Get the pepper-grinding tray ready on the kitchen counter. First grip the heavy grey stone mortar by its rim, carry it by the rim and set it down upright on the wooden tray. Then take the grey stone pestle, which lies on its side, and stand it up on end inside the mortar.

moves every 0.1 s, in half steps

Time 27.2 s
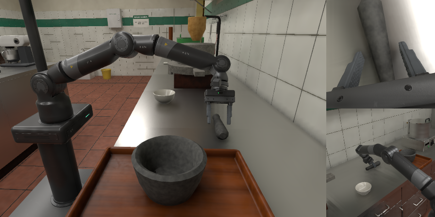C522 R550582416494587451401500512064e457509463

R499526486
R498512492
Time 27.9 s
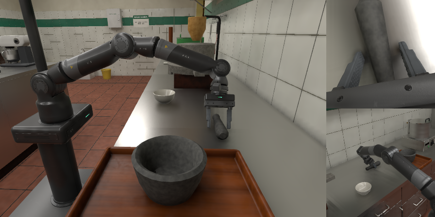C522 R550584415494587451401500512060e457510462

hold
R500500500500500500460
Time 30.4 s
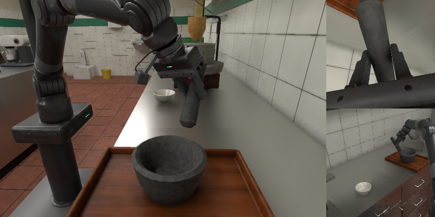C522 R519536368549583526431519570036e411478414

R453486426539522472500
R455492426539522472500
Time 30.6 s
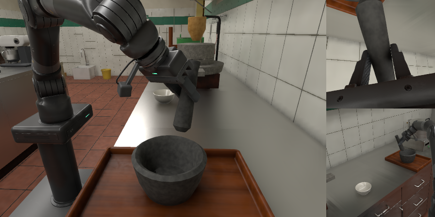C522 R513534359561571534440513579036e405479408

R455496426537522473500
R459500430535520475500
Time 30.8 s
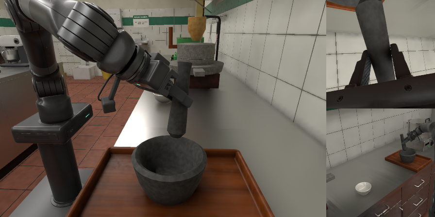C522 R508533351571560538448508585036e400481402

R466502445527516481500
R475502463519510487500
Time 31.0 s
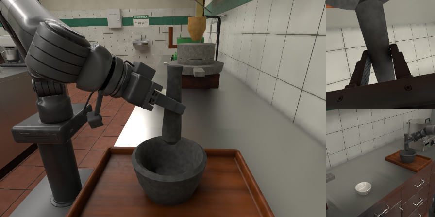C522 R504534345577550539454502589036e396484397

R489498484510504492500
R496500494
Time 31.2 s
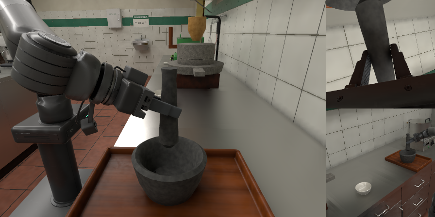C522 R503534343579547539456500590036e394485396

R500498500
hold
R500500500
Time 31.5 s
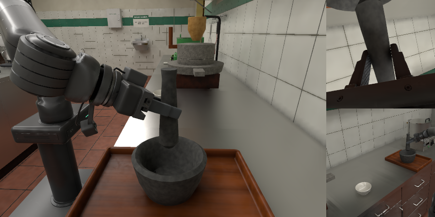C522 R503534342579546540455499590036e394486395

R500516500
R502536500
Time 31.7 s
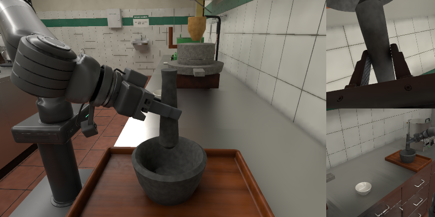C522 R503535342579546540455500590036e395486395

R502554500
R502564502
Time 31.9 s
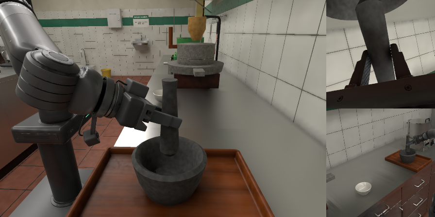C522 R503541342580546540455500590036e395488394

R500566502
R500558502
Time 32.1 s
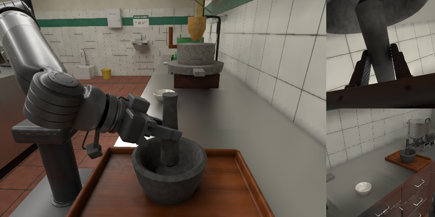C522 R503547343580546540455499590036e395490392

R500544500
R498532500
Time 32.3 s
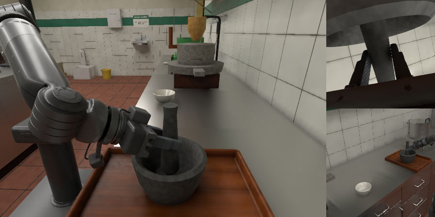C522 R504553343580546540456499590036e396492391

R498520500
R500516500
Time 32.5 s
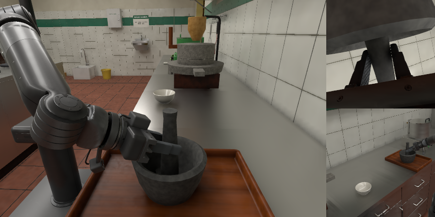C522 R503556343580546540456500590036e396492391

R500508500
hold
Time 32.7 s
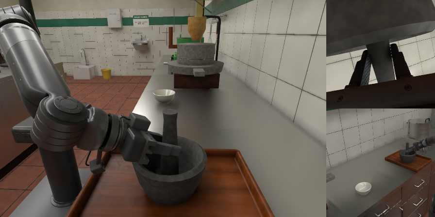C522 R503556343580545540455499590036e396493390

R500508500
hold
R502510500498500502526
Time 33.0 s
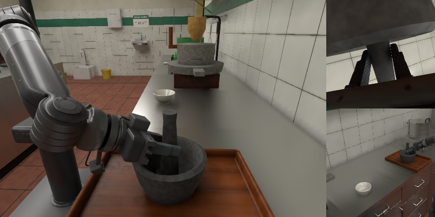C522 R503556342580545540455499590036e396493390

hold
hold
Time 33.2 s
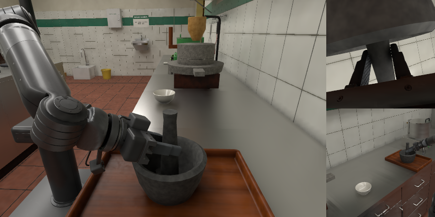C522 R503556343580545540455500589036e396493390

hold
hold
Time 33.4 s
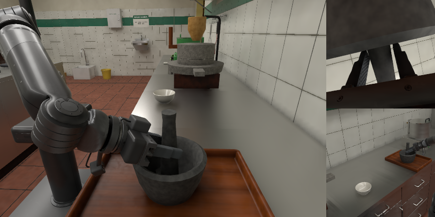C522 R504558342579546540455499590048e396493390

hold
hold
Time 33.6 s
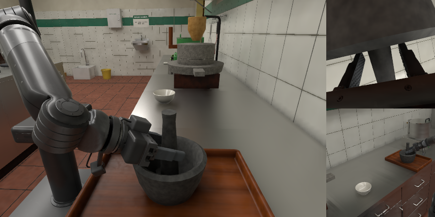C522 R504558343579546540455500590061e396493390

hold
R496498500500500500528
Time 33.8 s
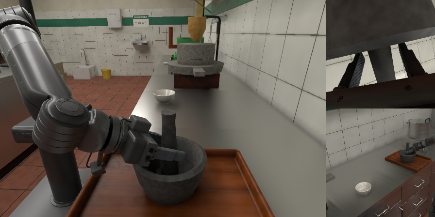C522 R504558343579546540455500590066e396493390

R482490493
R467478483
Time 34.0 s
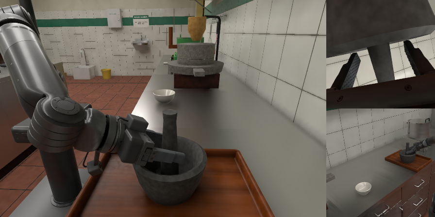C522 R501556342580546540456500590084e395493390

R449462474
R439448470e460478500
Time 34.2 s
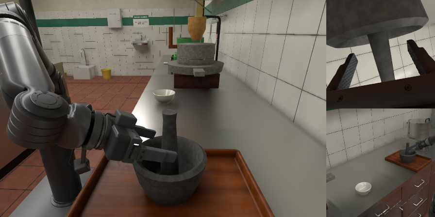C522 R497553340579546540456500590090e393491390

R439430470
R447420474
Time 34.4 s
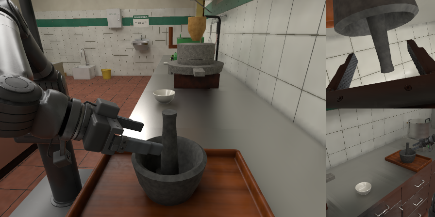C522 R490544336580546539456500590090e388488391

R455414478
R461420480
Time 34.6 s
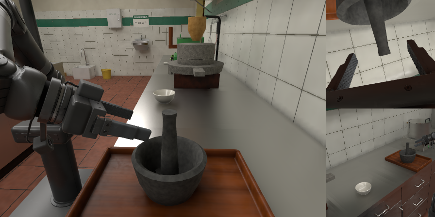C522 R485536333580546539456500590090e386485392

R472434487
R482456491
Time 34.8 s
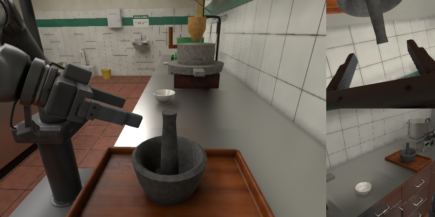C522 R482529332579546540455500590090e384484393

R492478496
hold
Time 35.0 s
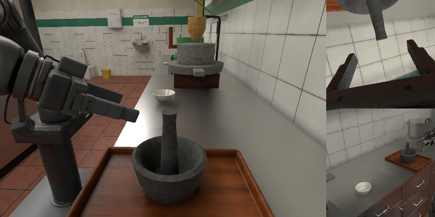C522 R482528332579546540455500590090e384483393

R500498500
hold
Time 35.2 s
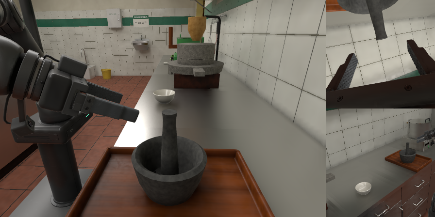C522 R482528332579546540455500589090e384483393

hold
hold
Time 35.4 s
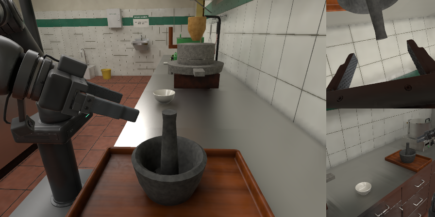C522 R482527332579546540455500589090e384483393

hold
hold
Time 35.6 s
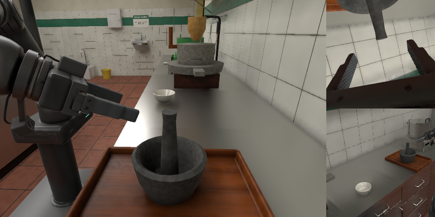C522 R482527332579546540455500589090e384483393

hold
